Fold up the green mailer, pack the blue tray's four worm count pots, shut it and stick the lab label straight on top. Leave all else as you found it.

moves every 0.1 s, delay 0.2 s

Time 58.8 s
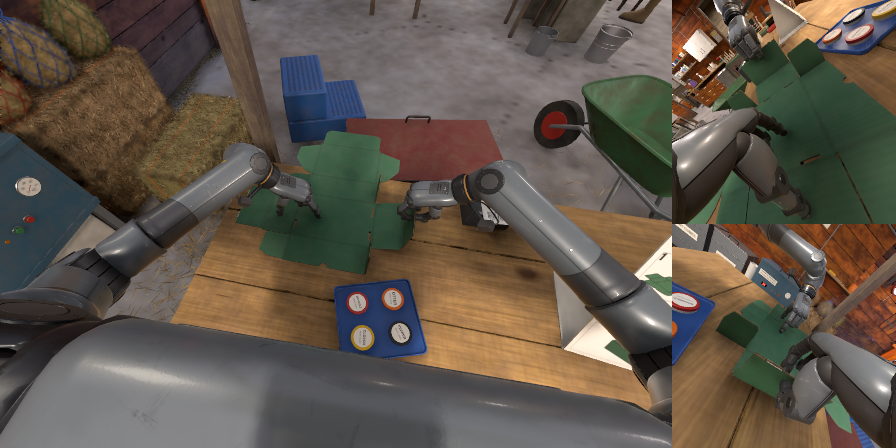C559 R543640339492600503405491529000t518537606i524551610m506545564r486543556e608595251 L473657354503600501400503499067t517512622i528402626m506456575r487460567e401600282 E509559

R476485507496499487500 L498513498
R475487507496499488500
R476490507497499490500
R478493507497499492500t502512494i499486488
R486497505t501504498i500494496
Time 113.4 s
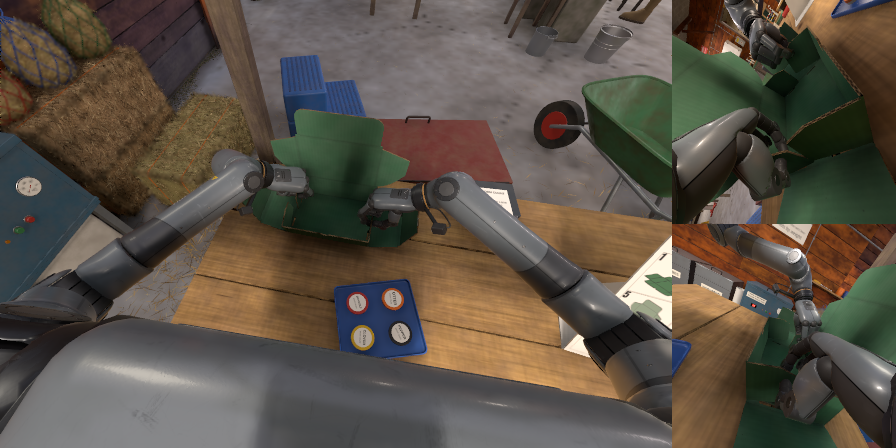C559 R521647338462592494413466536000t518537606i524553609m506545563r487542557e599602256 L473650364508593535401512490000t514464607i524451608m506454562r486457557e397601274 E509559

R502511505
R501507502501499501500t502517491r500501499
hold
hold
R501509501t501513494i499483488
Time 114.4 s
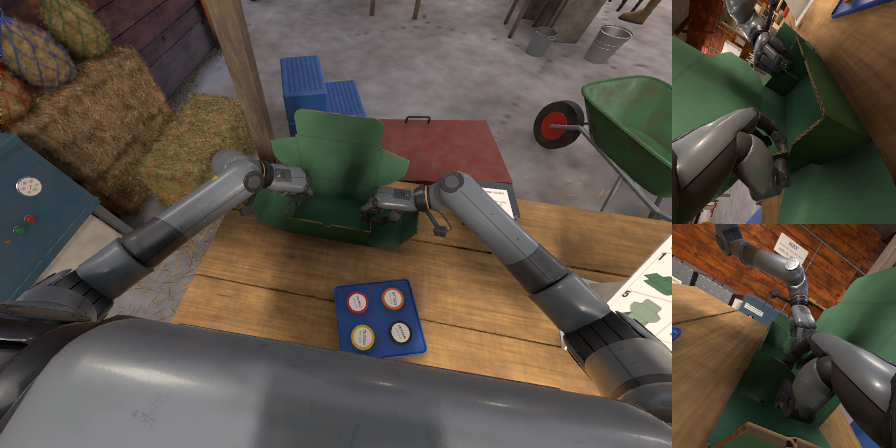C559 R522650342455589500414457529000t518537606i524554610m506545563r486544556e597604257 L473650364508593535401512490000t514464607i524451608m506454562r486457557e398602275 E509559

Rt500504499
Ri499492496
L500509501
Rt500503500 L500504501
L500499501t505485492i499513490
L500499501t502495498i500505497m500500501
L500499502t500501500i500500499m500499500
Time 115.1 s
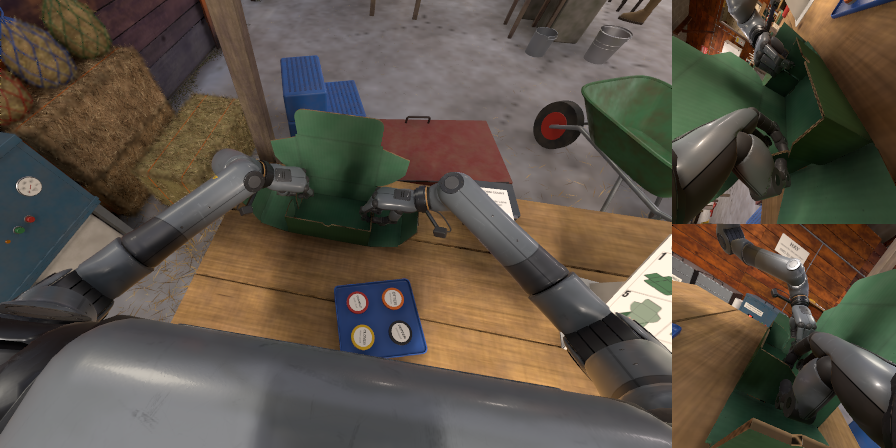C559 R522650342455589501414457529000t517537606i524554610m506545563r486543556e597604256 L473649364508594534401512490000t514463607i524451609m506454562r486457557e397601274 E509559

Ri499493496 Lt499502500i500499500
R501514500 Lt499503500i500498500m500500499
Lt500503500i500498500
Lt501505500i501492500m500501502r500501502
Lt502509501i501487500m500501505r500501505
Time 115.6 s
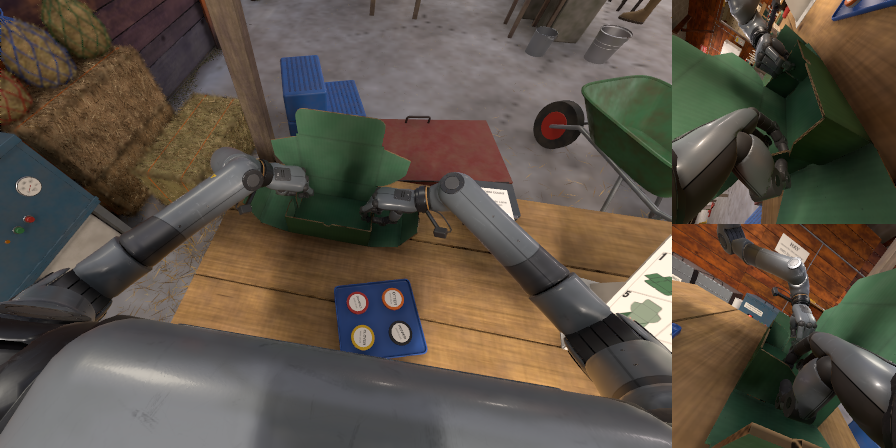C559 R522650342455589501414457529000t517537606i524554610m506545563r486543556e597605256 L473649364508594534401512490000t514466608i524449609m506454562r486457557e397601274 E509559

L501502502t502507501m500503508r500501505
Lt502502500m500501506r500501505
R502514499 L501500502i500497500m500500506r500501505
L500489502t501500499i500497500m500499505r500501505
L499476503t501502500i500497500m500499505
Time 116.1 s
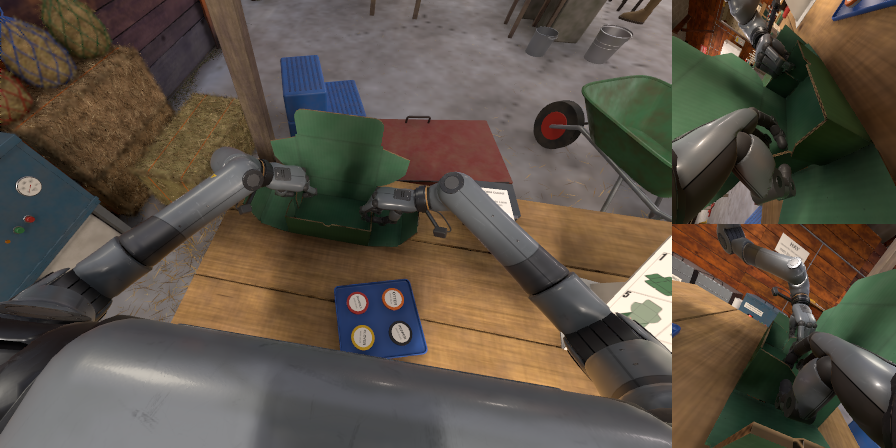C559 R522650342455590501414457529000t517537606i524554610m506545563r486543556e597604256 L473648364508594534401512490010t516473608i526436609m506456570r487459563e397601274 E509559

L496465503498502500500t501505501i501495500m500500503
L490462502496504499500t500502500i500498500
L479470503493507498500t500506501i501494500
L471481503490511497500t500502500i500498500
L466487503488513496500t500507500i501494500
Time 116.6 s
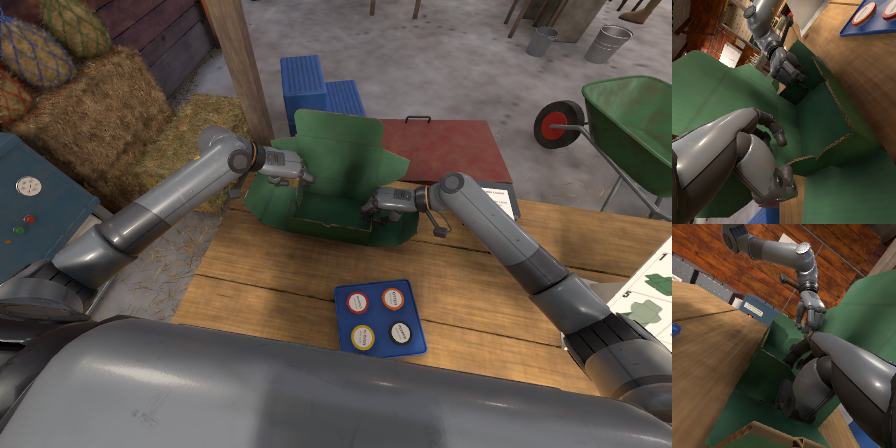C559 R522650342455589501414457529000t517537606i524554610m506545563r486544556e597604256 L470633363510595530401512493016t517476608i526431609m506456575r487460567e392593277 E509559

L465488503487513495500t500502499i500499500
L465489502487513495500t500507500i501494500
L466490502488513496500t500502500i500498500
L472492503490511497500t500506502i500494502
L481495503492508498500
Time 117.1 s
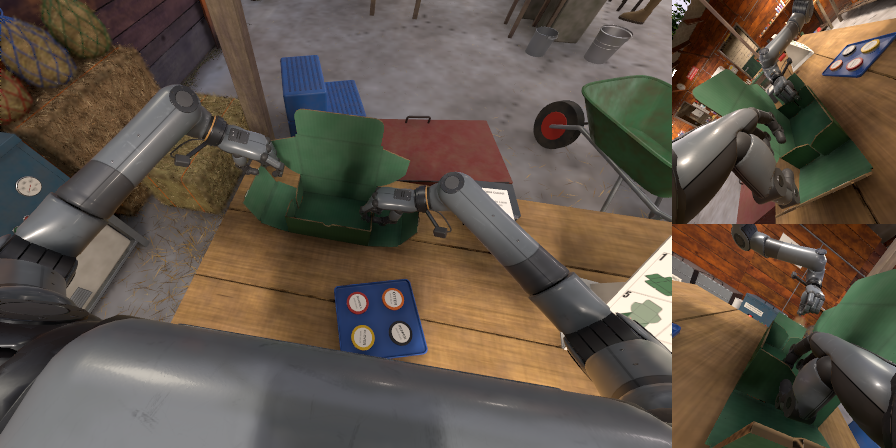C559 R522650342455590501414457529000t517537606i524554610m506545563r486544556e597604256 L450624363522598504403521515028t517484608i527424609m506456575r487460567e391586285 E509559

L491498502
L497500502498501500500
hold
hold
hold
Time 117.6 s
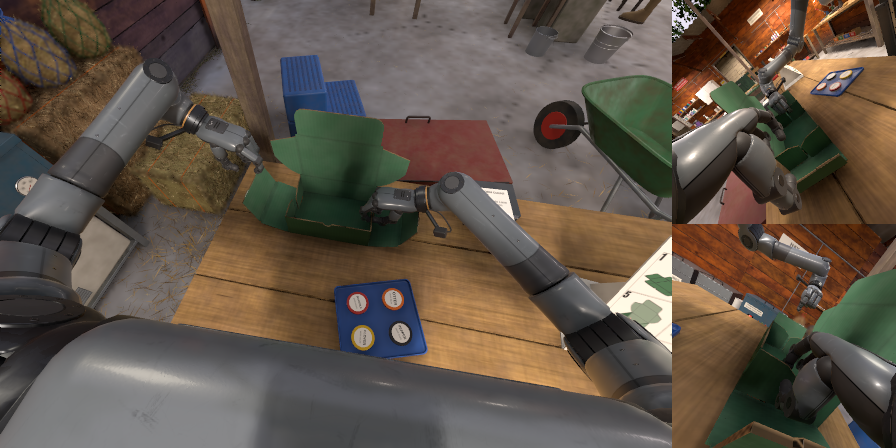C559 R522650342455590501414457529000t517537606i524554610m506545563r486544556e597604256 L445622362524597495405524520033t517488610i527420611m506456575r487460567e393585288 E509559

hold
Lt500500501i500499502
Lt500504506i500493508m500499511
Lt500513512i501484512m500486534
Lt500521511i502478510m500463546
Lt500519506i501483504m500442537
Lm500456517
Li500498499m500470502
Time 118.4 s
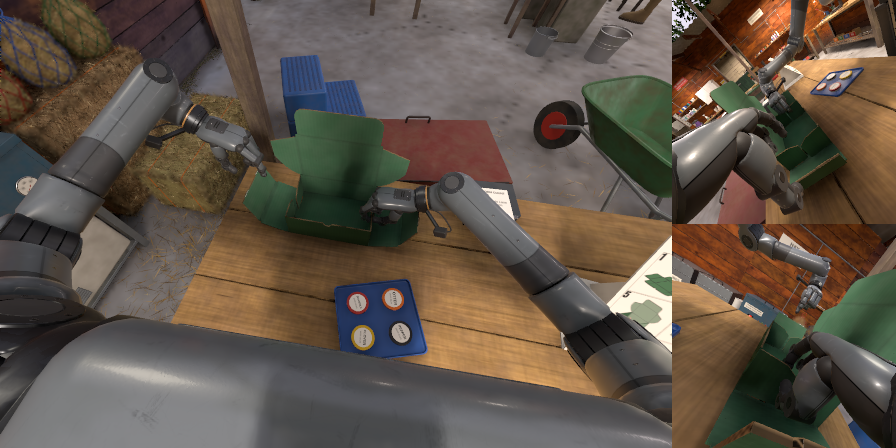C559 R522650342455590501414457529000t517537606i524554610m506545563r486544556e597604256 L445622362524597495405524520071t517504623i529398624m506434617r487460567e393585288 E509559

Lt500503500
hold
hold
L499503503t500498501i500498500m500502500
L497504503t500495502i500501500m500503500
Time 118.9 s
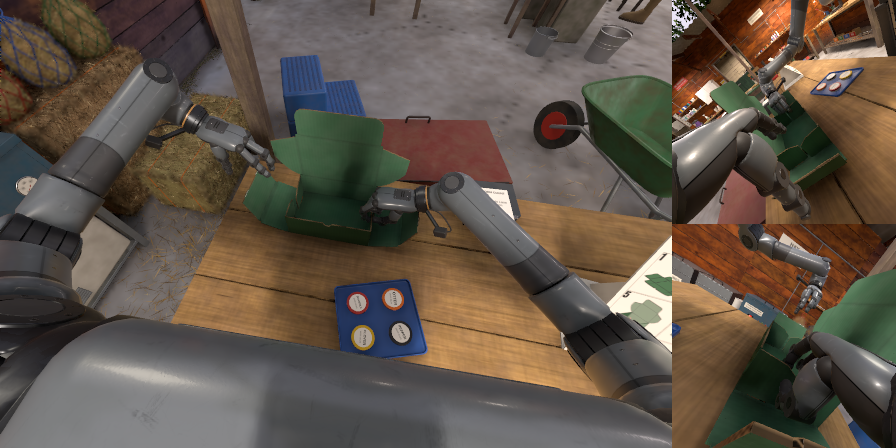C559 R522650342455590501414457529000t517537606i524554610m506545563r486544556e597604256 L445622362524597495405524520096t517513622i529398625m506394625r487460567e393585288 E509559

L496504503t500494502i500501500m500502500
L496503503t500487503i500505502m500505501r500500498
L496503503500500499500t500497500i500503500m500505500r500501500
L496503503t500497500i500504500m500505500r500500501
L496504503m500504500r500500501
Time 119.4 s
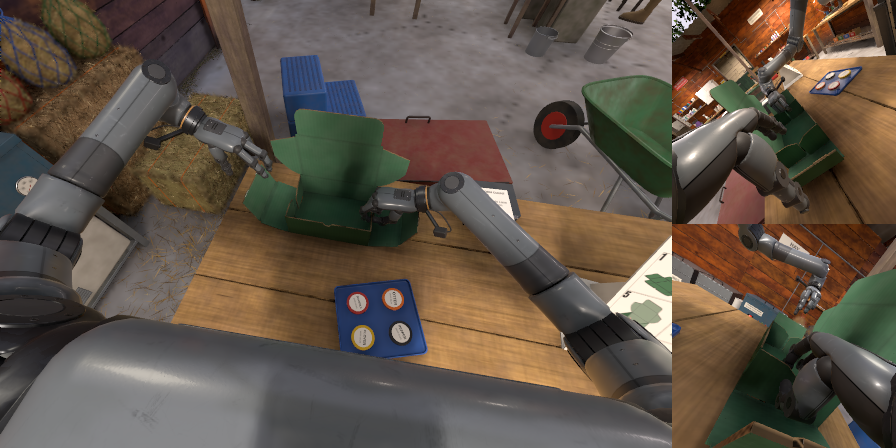C559 R522650342455589501414457529000t517537606i524554610m506545563r486544556e597604256 L442623363524597495405525520085t517502625i528401626m506399625r487460566e393585288 E509559

L496504503499500500500t500498499i500503499m500505500
L496503503t500497500i500504500m500505500
L497503504t500497500i500504500m500505500
L496503504t500496500i500504500m500505500
L496504503t500494500i500503500m500503500r500500499
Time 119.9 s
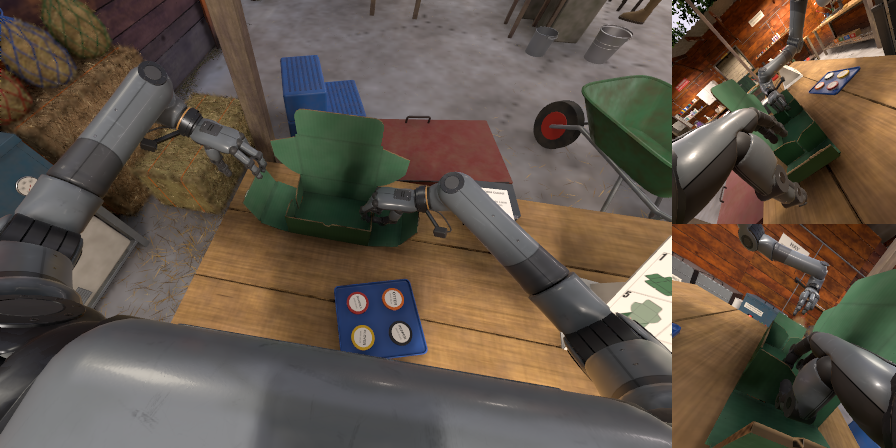C559 R522650342455590501414457529000t517537606i524554610m506545563r486544556e597604256 L440624363525597495405525520078t517501624i528406625m506405625r487460567e393585288 E509559

L496504503500500499500t500482500i499508500m500508499r500500497
L496504503t500498500i500504500m500504500r500500501
L497503503t500498500i500504500m500505500r500500501
L497503503t500497499i500503500m500503500r500500501
L497504503t501484498i499508500m500508499r500500497
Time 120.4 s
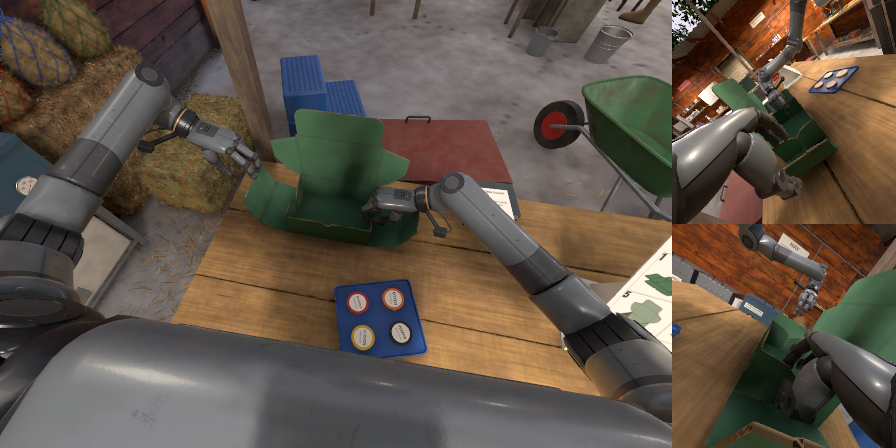C559 R522650342455590501414457529000t517537606i524554610m506545563r486544556e597604256 L438626364526596495406526520060t517490624i527414625m506413624r487460566e393585288 E509559

L497504503t500499500i500504500m500504500r500500501
L497504503499499500500t499500500i500504500m500504500r500500501
L497504503t500496500i500503500m500503500r500500501
L498504503500500499500t500499500i500502500m500502500
L498504503t500496500i500505500m500504500
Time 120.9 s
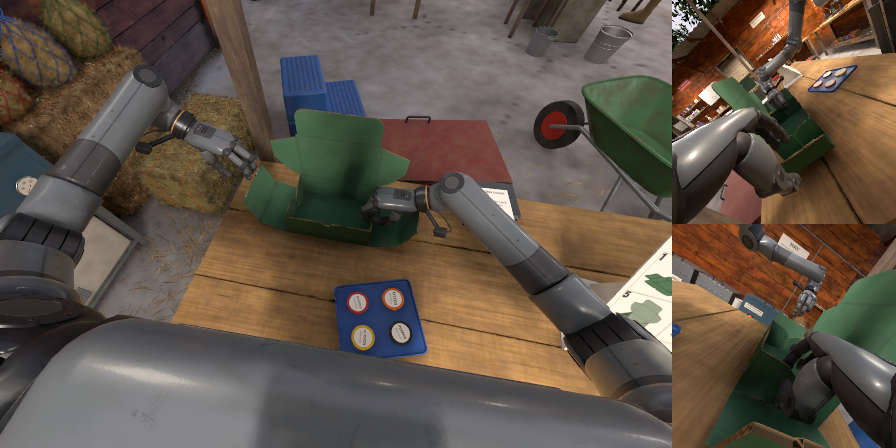C559 R522650342455590501414457529000t517537606i524554610m506545563r486544556e597604256 L436627364526596495406527519047t517484624i527420625m506420624r487460567e393585288 E509559

L498505503i500505500m500504501
L498507503499500500500t500496500i499505500m500504501r500500501
L496515503499500499500i500504500m500505500
L495525503499500497500t500493499i500504499m500504499r500500499
L496533502499500496500t501483496i499510498m500508497r500500497
